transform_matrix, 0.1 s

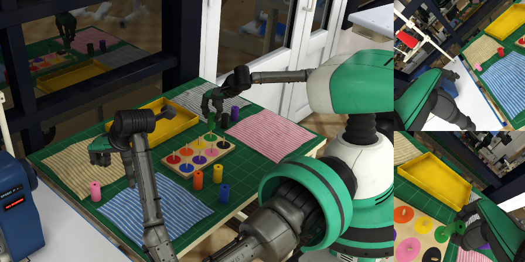R 641 -122 907, 2 -1 -100, 100 1 2, 22, tips 15 27 125, 24 64 125, 6 64 126, -10 43 56, -22 41 51. L 426 417 1088, 0 0 -100, -100 1 0, 96, tips 15 12 123, 23 -106 124, 6 -106 125, -10 -40 66, -21 -39 60. Base. Camera -272 853 1764, 58 -58 -57, -68 -73 4
right matrix: -0.006 1.000 0.017 0.641 1.000 0.006 -0.007 -0.122 -0.007 0.017 -1.000 0.907; gripper: 0.022; thumb: 0.015 0.027 0.125; index: 0.024 0.064 0.125; middle: 0.006 0.064 0.126; ring: -0.010 0.043 0.056; little: -0.022 0.041 0.051
left matrix: -0.008 -1.000 -0.003 0.426 -1.000 0.008 0.000 0.417 0.000 0.003 -1.000 1.088; gripper: 0.096; thumb: 0.015 0.012 0.123; index: 0.023 -0.106 0.124; middle: 0.006 -0.106 0.125; ring: -0.010 -0.040 0.066; little: -0.021 -0.039 0.060
base: 0.000 0.000 0.000

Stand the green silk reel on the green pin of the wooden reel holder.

right matrix: -0.006 1.000 0.004 0.642 1.000 0.006 -0.005 -0.122 -0.005 0.004 -1.000 0.904; gripper: 0.007; thumb: 0.016 0.039 0.122; index: 0.023 0.058 0.124; middle: 0.006 0.058 0.123; ring: -0.010 0.044 0.055; little: -0.021 0.041 0.051
